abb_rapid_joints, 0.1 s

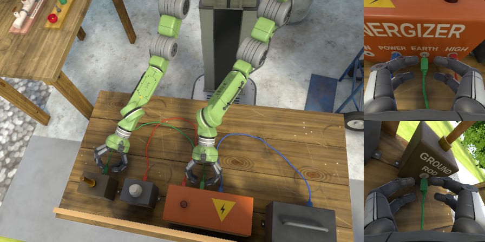R joints 14 6 34 49 153 30 -121, 734 -403 53, 83 -36 -43, -1 -78 63, 26, tips 18 -25 131, 18 18 131, -18 27 131, -18 -27 131. L joints -25 13 35 43 136 49 -65, 737 -14 54, 83 -1 -56, -1 -100 -1, 26, tips 18 25 131, 18 -18 131, -18 -28 131, -18 27 131. Torso joints 739. Base. Camera 936 58 1041, -40 -18 -90, -17 98 -12
T_ROB_R: MoveAbsJ [14.4,6.1,34.1,49.1,153.4,30.2,-121.0], vmax, fine, tool0;
T_ROB_R: g_MoveTo 26.4;
T_ROB_R: Set_thumb [18.4,-24.5,130.7];
T_ROB_R: Set_index [18.4,17.8,130.5];
T_ROB_R: Set_middle [-18.4,27.5,131.2];
T_ROB_R: Set_ring [-18.4,-27.4,131.1];
T_ROB_L: MoveAbsJ [-25.1,13.2,34.7,43.5,136.1,49.2,-64.8], vmax, fine, tool0;
T_ROB_L: g_MoveTo 26.5;
T_ROB_L: Set_thumb [18.4,24.6,131.0];
T_ROB_L: Set_index [18.4,-17.9,130.7];
T_ROB_L: Set_middle [-18.4,-27.6,131.3];
T_ROB_L: Set_ring [-18.4,27.3,131.0];
Set_torso [739.2];
Set_base [0.0,0.0,0.0];

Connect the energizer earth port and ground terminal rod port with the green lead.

T_ROB_R: MoveAbsJ [14.5,6.3,33.9,48.9,153.6,30.0,-121.0], vmax, fine, tool0;
T_ROB_R: g_MoveTo 23.7;
T_ROB_R: Set_thumb [18.4,-20.1,130.7];
T_ROB_R: Set_index [18.4,18.1,130.3];
T_ROB_R: Set_middle [-18.4,19.7,130.4];
T_ROB_R: Set_ring [-18.4,-19.7,130.4];
T_ROB_L: MoveAbsJ [-25.1,13.1,34.6,43.5,136.1,49.2,-64.8], vmax, fine, tool0;
T_ROB_L: g_MoveTo 24.0;
T_ROB_L: Set_thumb [18.4,20.6,130.5];
T_ROB_L: Set_index [18.4,-18.5,130.7];
T_ROB_L: Set_middle [-18.4,-19.9,130.5];
T_ROB_L: Set_ring [-18.4,21.6,130.5];
Set_base [-0.1,0.0,0.0];
